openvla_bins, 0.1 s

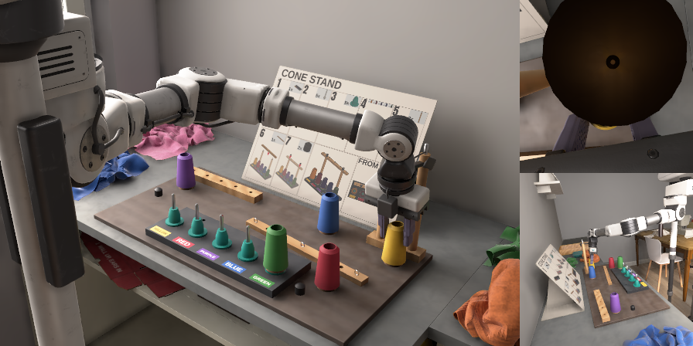R 268 121 1175, 12 81 57, 77 28 -57, 40. Base. Camera 687, 1 -90 -43

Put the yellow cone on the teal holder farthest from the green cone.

123 123 126 128 128 128 82 128 128 128
